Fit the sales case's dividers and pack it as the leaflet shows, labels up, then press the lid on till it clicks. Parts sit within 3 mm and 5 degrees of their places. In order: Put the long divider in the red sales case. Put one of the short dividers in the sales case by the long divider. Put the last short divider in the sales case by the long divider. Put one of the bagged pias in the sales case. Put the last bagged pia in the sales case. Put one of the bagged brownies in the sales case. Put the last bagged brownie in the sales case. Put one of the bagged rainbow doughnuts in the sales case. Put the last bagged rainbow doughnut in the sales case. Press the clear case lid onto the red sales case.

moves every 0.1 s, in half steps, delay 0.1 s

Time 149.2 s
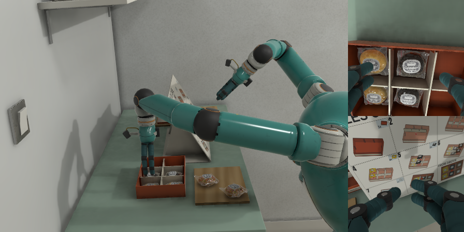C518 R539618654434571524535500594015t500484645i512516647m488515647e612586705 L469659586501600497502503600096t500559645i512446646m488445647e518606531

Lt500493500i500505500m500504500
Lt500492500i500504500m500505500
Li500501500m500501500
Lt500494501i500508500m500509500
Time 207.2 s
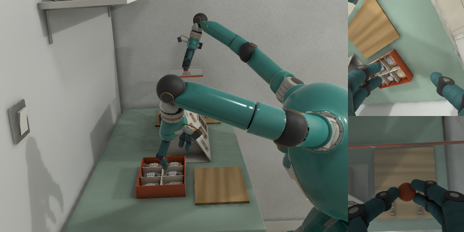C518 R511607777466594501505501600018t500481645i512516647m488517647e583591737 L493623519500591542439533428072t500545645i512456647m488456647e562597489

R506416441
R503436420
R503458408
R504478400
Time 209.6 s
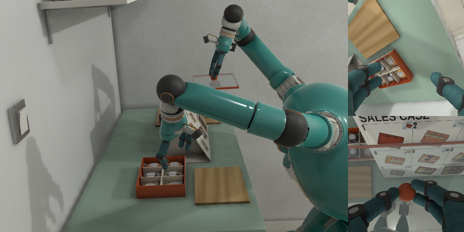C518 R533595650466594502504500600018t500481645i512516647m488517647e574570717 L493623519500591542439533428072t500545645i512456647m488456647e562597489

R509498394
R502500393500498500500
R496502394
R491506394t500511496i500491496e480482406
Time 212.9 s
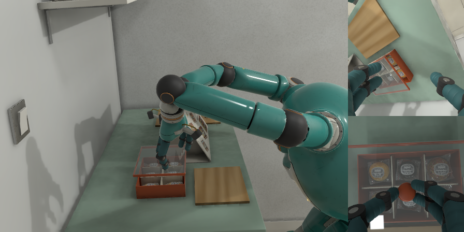C518 R479647587466594501503500600018t500481645i512516646m488517647e542596648 L493623519500591542439534428072t500545645i512456647m488456647e562597489

R502506501
R502516504500498500500e498498509
R499528507502498501500
R499532507
R500532506
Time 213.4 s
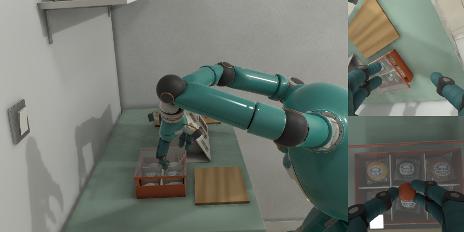C518 R479650588466594501502499600018t500481645i512516646m488517647e541596649 L493623519500591542439534428072t500545645i512456647m488456647e562597489

R500526503
R500518500
R500512500
hold
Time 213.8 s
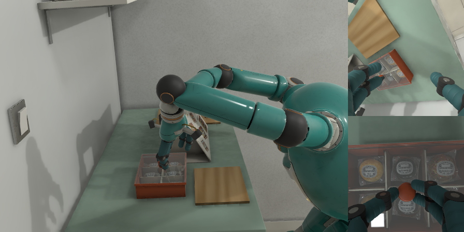C518 R479656588466594501502499600018t500481645i512516646m488517647e540598650 L493623519500591542439534428072t500545645i512456647m488456647e562597489

hold
hold
R501500498t500517494i500487496m500486495
R501504498t500523490i500483493m500482492
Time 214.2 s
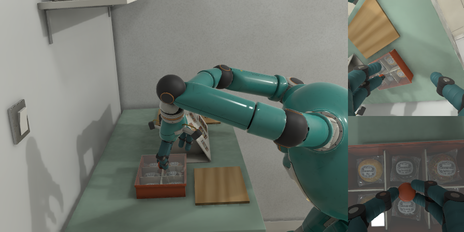C518 R479657588466594501502499600018t500481645i512515646m488517647e540598650 L493623519500591542439534428072t500545645i512456647m488456647e562597489

R500506500i500482493m500481492
R502508501
R503508500
R503510500
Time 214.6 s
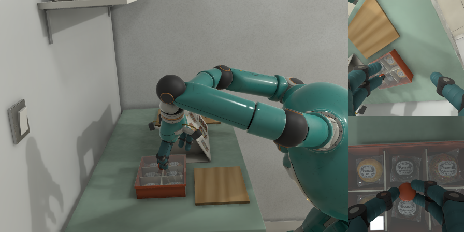C518 R479657588465594501502499600016t500482645i512515646m488516646e540599650 L493623519500591542439534428072t500545645i512456647m488456647e562597489

R503512500
R503516500
R503518500
R503520500
R503524500
R503526500
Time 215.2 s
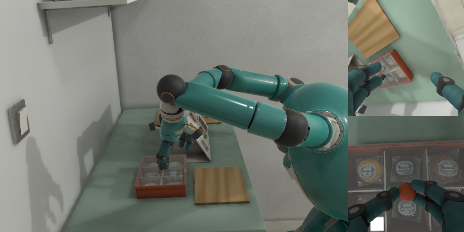C518 R479658588465594501502500600016t500482645i512515646m488516646e540599651 L493623519500591542439533428072t500545645i512456647m488456647e562597489

R503528500t500523489m500483493
R503526500
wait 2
R503524500501500496500t500512496i500490497m500491498
R504524501502498494500t500500501i500499500m500499500
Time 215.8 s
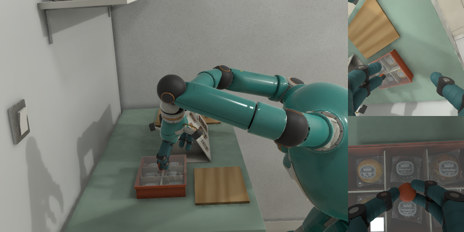C518 R479658588464593501502500600016t500483645i512515646m488517646e539599651 L493623519500591542439533428072t500545645i512456647m488456647e562597489

R504522501502498494500t500499500i500501500m500501500
R504518501
R502504501t500500499i500501500m500502500
R503492500t500499500i500502500m500504501
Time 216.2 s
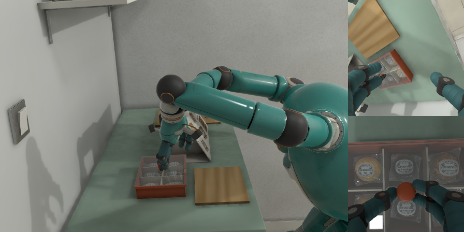C518 R479659588467594501501499600021t500480645i512517647m488517645e539600650 L493623519500591542439534428072t500545645i512456647m488456647e562597489

R503472500t500489500i500514500m500515501
R506452500500500503500t500478499i500525499m500520501
R513440500499500507500t500482499i500520499
R524438500500500513500t500490500i500510499m500510500
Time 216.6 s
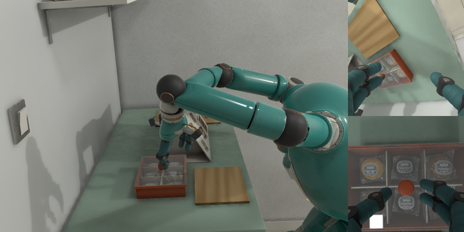C518 R480652588466594502501499600049t500466645i512533647m488531647e540597650 L493623519500591542439534428072t500545645i512456647m488456647e562597489

R535434499501500520500
R543430500500500524500i500499500
R541436501499500523500t500501500
R536448502500500518500
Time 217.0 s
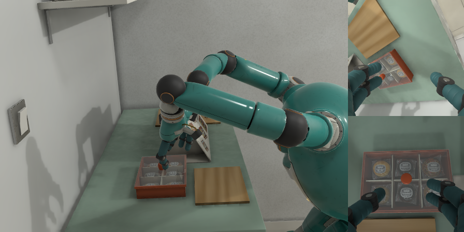C518 R488637588452588501501499600061t500460645i512538646m488538646e544585655 L493623519500591542439534428072t500545645i512456647m488456647e562597489

R524464500500500513500
R514478499501500508500e516476503
R506490500
R503498500
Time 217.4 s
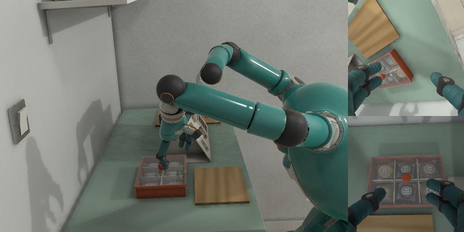C518 R492630588444583501501499600060t500461645i512538646m488538646e548578658 L493623519500591542439534428072t500545645i512456647m488456647e562597489

R500500500
hold
hold
hold
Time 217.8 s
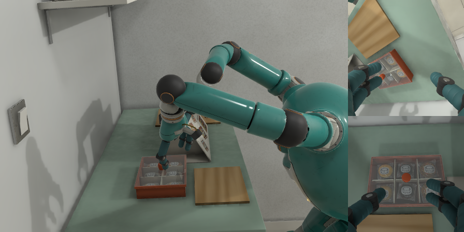C518 R492630588444583501501499600060t500461645i512538646m488538646e549577658 L493623519500591542439534428072t500545645i512456647m488456647e562597489

hold
hold
hold
hold
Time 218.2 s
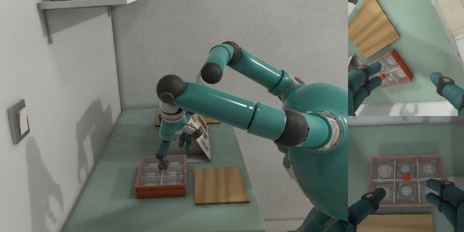C518 R492630588444583501501499600060t500461645i512538646m488538646e549577658 L493623519500591542439534428072t500545645i512456647m488456647e562597489

done
